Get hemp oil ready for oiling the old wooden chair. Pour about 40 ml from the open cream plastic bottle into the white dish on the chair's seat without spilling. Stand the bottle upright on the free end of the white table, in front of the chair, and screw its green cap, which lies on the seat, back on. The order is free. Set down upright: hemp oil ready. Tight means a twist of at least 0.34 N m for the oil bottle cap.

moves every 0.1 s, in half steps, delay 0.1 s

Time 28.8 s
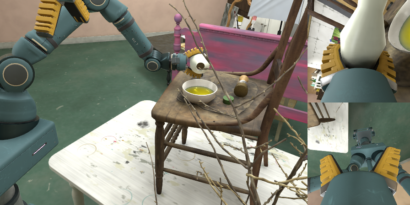C530 R449540410500600500463500407087e373503375 L545606524599500488497596473068e444542516

hold
hold
L499496502494500500500
L500494506487500502500
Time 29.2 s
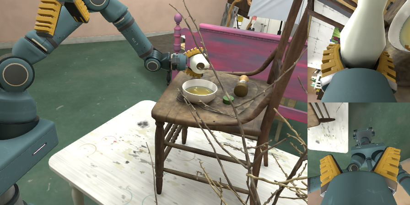C530 R449540410500600500463500407087e373503375 L545606524599500488497596473068e444542516

L501492511482500503500
L499492510480500503500
L489488509474500503500
L477486508468500503500
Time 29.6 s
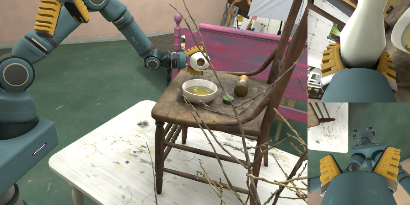C530 R449540410500600500463500407087e373503375 L545605526599500488495592462068e443541517

L462480510459500505500
L451480511450500506500
L436480511446500507500
L422484509444500507500
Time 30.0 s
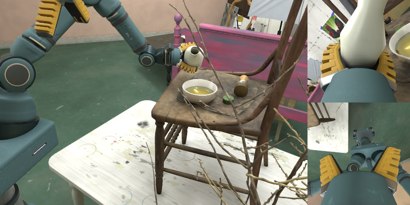C530 R449540410500600500463500407087e373503375 L538602528599500488492577436068e437537519

L405488506444502505500
L386496504446502505500
L372504502448500506500
L368510501448500506500
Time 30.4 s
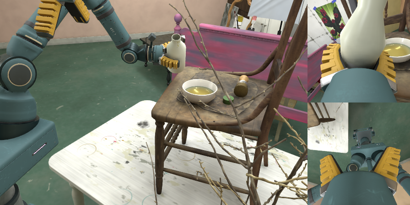C530 R449540410500600500463500407087e373503375 L518600529599500488489545411068e426529520

L377530502453502505500
L387552502460502503500
L399576502470500504500e496540549
L410592503476500503500e504564564
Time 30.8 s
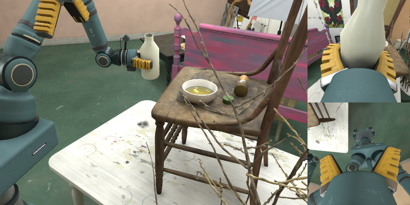C530 R449540410500600500463500407087e373503375 L492605529599499488488511401068e419526522

L427606502485502502500
L437618502491502502500
L447624503496500501500
L454626501
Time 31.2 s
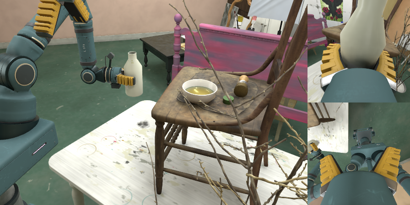C530 R449540410500600500463500407087e373502375 L476627530599499487487499401068e421543536

L458624500
L458626502
L460622503
L460622503
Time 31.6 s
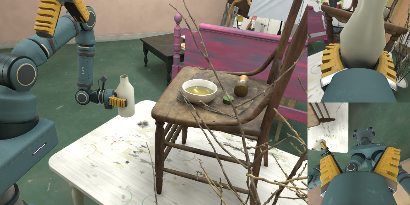C530 R449540410500600500463500407087e373502375 L467653530599499488488498401068e424570548

L462620501
L462622501
L466624501
L471630500
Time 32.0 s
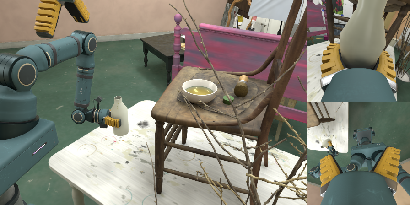C530 R449540410500600500463500407087e373502375 L458679531599499487487498401068e421597551

L479628502
L485624502
L489612501
L494598500
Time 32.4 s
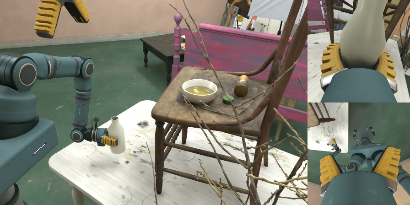C530 R449540410500600500463500407087e373502375 L454706531599499487487498401068e415624547

L498570499e488564469
L500544500e496542478
L500530500
L500522500
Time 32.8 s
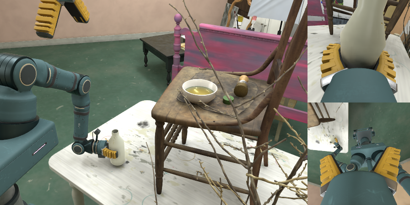C530 R449540410500600500463500407087e373503375 L453722531599499487487498401068e411639541

L500512500
L500504500
hold
hold
